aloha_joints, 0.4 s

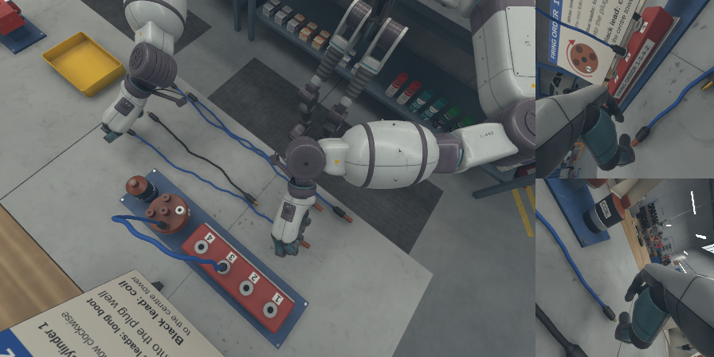R joints 111 40 -102 80 37 -62 41, 941 -325 50, 13 -54 -83, 99 16 5, 13, tips 24 34 133, 26 82 136, 9 55 92. L joints 106 41 -93 90 34 -86 53, 859 299 58, -5 53 -84, -99 -13 -2, 15, tips 24 -33 133, 26 -83 135, 9 -54 93. Torso joints 465. Base. Camera 994 231 719, -31 -16 -94, -64 77 8
[1.844, 0.708, -1.623, 1.573, 0.599, -1.500, 0.919, 0.13, 0.024, -0.033, 0.133, 0.026, -0.083, 0.135, 0.009, -0.054, 0.093, 1.935, 0.698, -1.783, 1.400, 0.638, -1.086, 0.724, 0.11, 0.024, 0.034, 0.133, 0.026, 0.082, 0.136, 0.009, 0.055, 0.092, 0.465, 0.000, 0.000, 0.000]

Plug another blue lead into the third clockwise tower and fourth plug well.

[1.846, 0.693, -1.653, 1.568, 0.574, -1.532, 0.897, 0.13, 0.024, -0.033, 0.133, 0.026, -0.083, 0.135, 0.009, -0.054, 0.092, 1.942, 0.669, -1.798, 1.357, 0.670, -1.125, 0.668, 0.11, 0.024, 0.035, 0.133, 0.026, 0.082, 0.136, 0.009, 0.055, 0.092, 0.465, 0.000, 0.000, 0.000]
